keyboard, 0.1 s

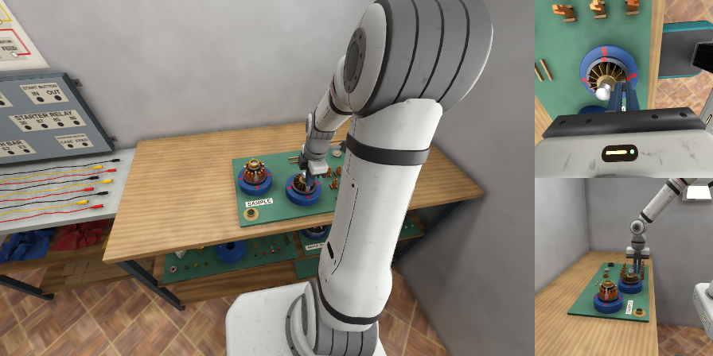R 141 565 491, 0 100 0, 19 0 -98, 7. Base. Camera 680, 0 74 67, 100 0 0

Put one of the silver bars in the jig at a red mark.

> z15
